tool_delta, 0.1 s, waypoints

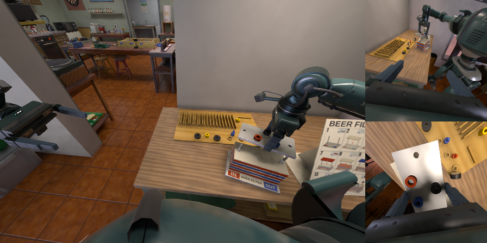R 308 335 284, 0 100 1, 50 -1 86, 88. L -322 245 242, 96 29 -3, -3 2 -100, 110. Base. Camera 503, 0 67 74, 100 0 0

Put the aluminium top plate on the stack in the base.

R496472499501500485491 L500500500 B500500500
